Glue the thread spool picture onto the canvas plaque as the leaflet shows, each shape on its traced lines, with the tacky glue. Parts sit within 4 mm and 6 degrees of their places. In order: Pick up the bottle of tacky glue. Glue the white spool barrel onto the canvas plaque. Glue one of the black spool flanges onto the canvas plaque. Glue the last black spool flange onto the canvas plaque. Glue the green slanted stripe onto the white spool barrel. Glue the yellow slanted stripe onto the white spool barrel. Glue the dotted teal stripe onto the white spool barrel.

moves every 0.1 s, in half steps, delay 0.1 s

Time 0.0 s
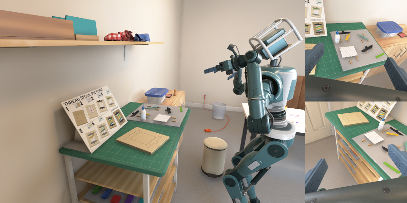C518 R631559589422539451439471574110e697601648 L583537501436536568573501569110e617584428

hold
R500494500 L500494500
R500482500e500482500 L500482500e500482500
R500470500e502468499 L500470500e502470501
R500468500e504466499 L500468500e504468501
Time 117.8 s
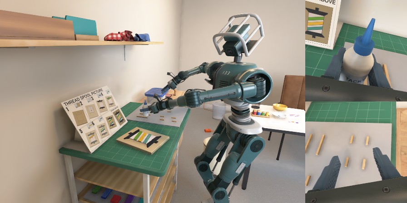C518 R522600624423564502502500600060e625555666 L481617559409529530531499595038e557572479

R509496521
hold
hold
hold
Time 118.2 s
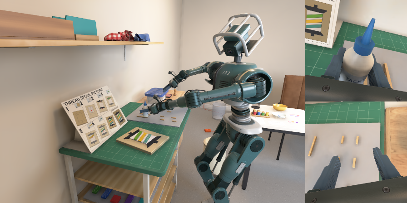C518 R525599630423564504506500600060e631555666 L480618559409530530531499595038e557573480

hold
L501514498
L501526498499500502500
L502532501
L502526501e506510510
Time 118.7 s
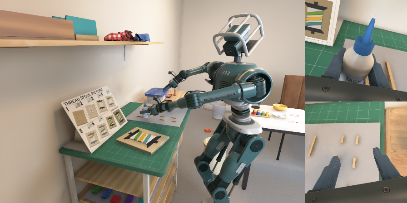C518 R525599630423564504506500600060e631555666 L480621559409529530531500595038e557575480

Re502502499 L502520501
L500512500
R499500502 L500510500
L500506500500500500526
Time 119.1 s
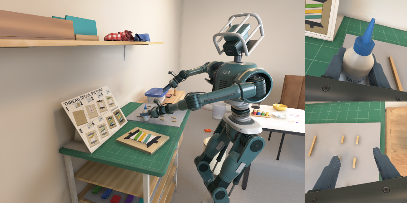C518 R525599630423564504506500600060e631555666 L481626559409529530531500595038e558577482

hold
hold
hold
hold
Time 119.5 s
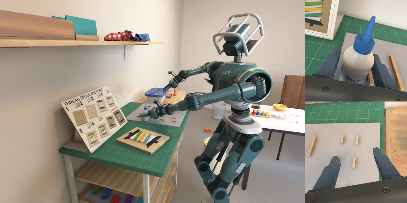C518 R525599630423564504506500600060e631555666 L481626559409529530531500595058e558577482

hold
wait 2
L514496495500500500515
L532488488
L550474482
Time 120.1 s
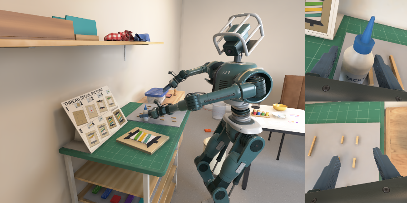C518 R525599630423564504506500600060e631555666 L482626559409529530531500595065e558577481

L561460479
L564446477
L557442480
L543450484
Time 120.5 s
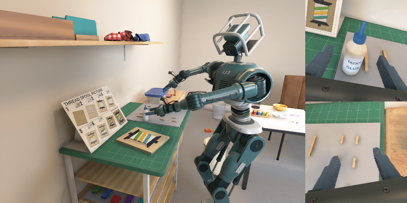C518 R525599630423564504506500600060e631555666 L494618555409529530531500595079e557572472

L530464489
L516482496
hold
hold
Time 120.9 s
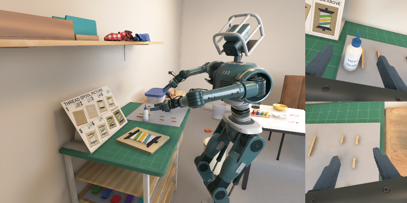C518 R525599630423564504506500600060e631555666 L501610552409529530531500595079e556568467

hold
hold
hold
hold
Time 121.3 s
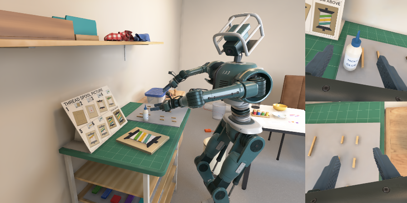C518 R525599630423564504506500600060e631555666 L501610552409529530531500595079e556568467

hold
hold
hold
hold
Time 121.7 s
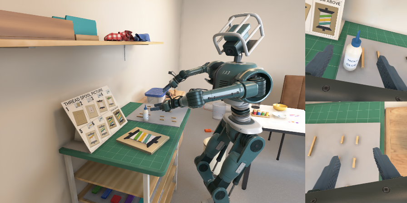C518 R525599630423564504506500600060e631555666 L501610552409529530531500595079e556568467

done
